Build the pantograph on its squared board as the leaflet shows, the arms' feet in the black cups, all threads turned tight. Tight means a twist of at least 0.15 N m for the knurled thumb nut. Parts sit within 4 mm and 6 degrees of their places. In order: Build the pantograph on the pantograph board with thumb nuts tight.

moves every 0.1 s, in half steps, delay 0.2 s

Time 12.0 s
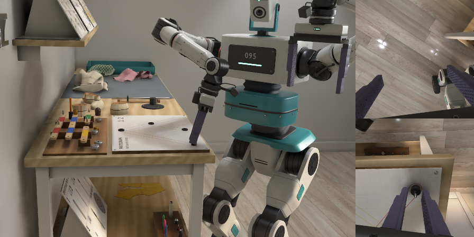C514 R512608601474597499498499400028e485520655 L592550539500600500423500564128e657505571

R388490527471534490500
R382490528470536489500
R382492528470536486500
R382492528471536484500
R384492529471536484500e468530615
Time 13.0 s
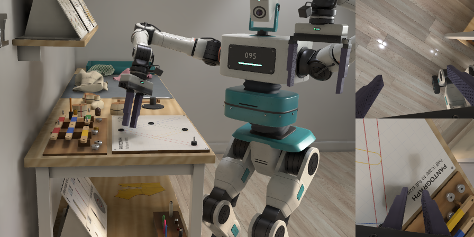C514 R453602614487592463436464433028e460526711 L592550539500600500423500564128e657505571

R381490529473532476500
R382490528475532474500
R382490528476532473500
R384490526476530473500
R393498519482522478500
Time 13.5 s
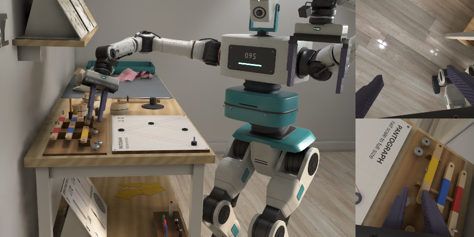C514 R421599622494583444411470465028e460535725 L592550539500600500423500564128e657505571

R401506510487516485500
R419510502493510490500
R439514498497506497500
R466510496
R486504498
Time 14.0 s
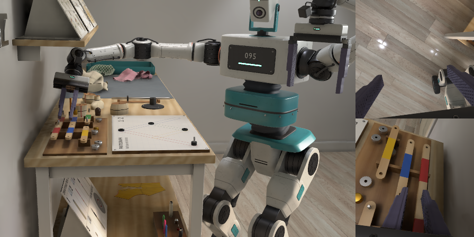C514 R395600625499575434403483483028e458542714 L592550539500600500423500564128e657505571

hold
hold
R500510492
R498520485
R498524479
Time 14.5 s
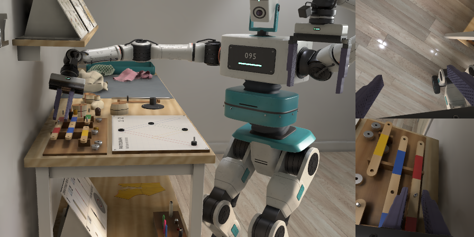C514 R392601625497575434403482484028e458544708 L592550539500600500423500564128e657505571

R498520482
R500512489
hold
R500500500
R500500500500500500472
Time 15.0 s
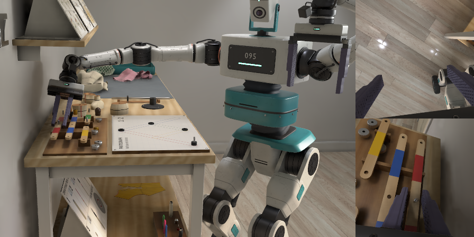C514 R392605620497575434403482484028e458546702 L592550539500600500423500564128e657505571

hold
hold
hold
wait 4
R508486488
R519470477
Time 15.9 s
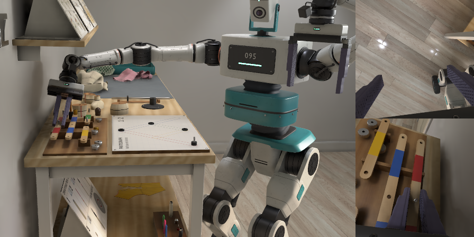C514 R392605620497575434403482484020e458546702 L592550539500600500423500564128e657505571

R543458471e497462536 Le500498500
R570458474
R596472487499494499500
R613488498499486499500
R622496500500474497500
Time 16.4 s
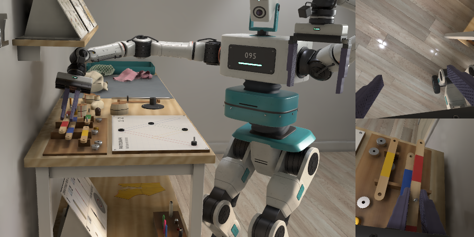C514 R403597615497575434403482484020e458539710 L592550539500600500423500564128e657505571

R625500500501464499500
R627504500501456499500
R626506502499454499500
R626506502499452499500e502500507
R628506503501452499500
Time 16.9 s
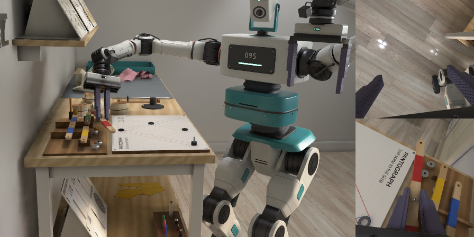C514 R436597615515576436412482457020e460538724 L592550539500600500423500564128e657505571

R626504505501452499500
R623506505499452499500
R615506505499456499500
R602508504501462499500
R571514503501472499500
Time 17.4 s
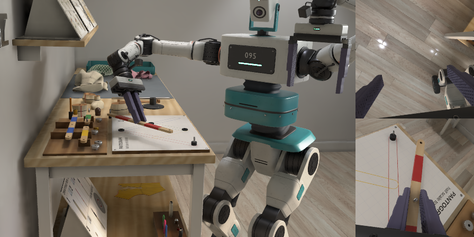C514 R470599616541575449438481424020e460539724 L592550539500600500423500564128e657505571

R541520502500484500500
R517514502500492500500
hold
hold
R500500500
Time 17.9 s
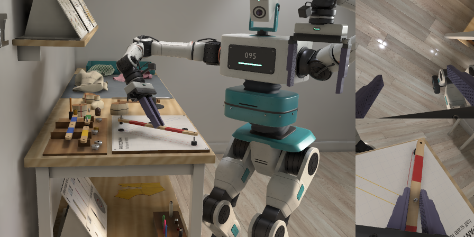C514 R484602617550575458453482413020e459540720 L592550539500600500423500564128e657505571

hold
R500504500499502499500
R500506500
R500508500
R499508499
R499508499
R500508500
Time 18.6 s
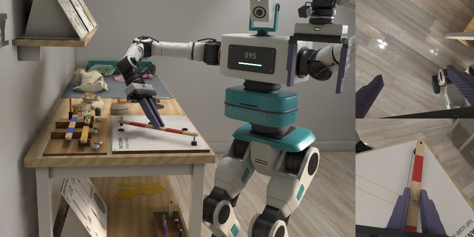C514 R484603617550575457453482414020e459541720 L592550539500600500423500564128e657505571

R500510500
R500510500
R500508500
R500508500e500496497
R500508500
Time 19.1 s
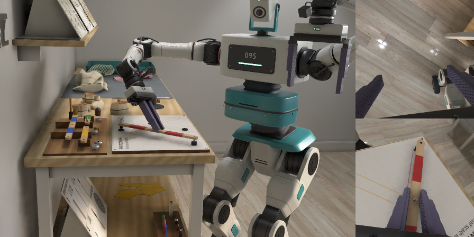C514 R484606617550575457453482414020e459542720 L592550539500600500423500564128e657505571

R500508500
hold
hold
hold
R500500500500500500510
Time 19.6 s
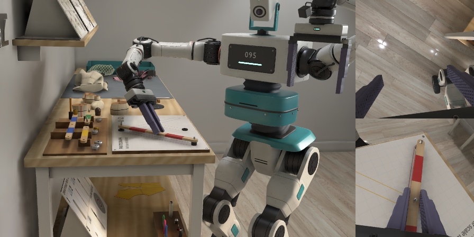C514 R484608617550575457453482414020e459541719 L592550539500600500423500564128e657504571

R500500500500500500509
hold
hold
hold
hold
hold
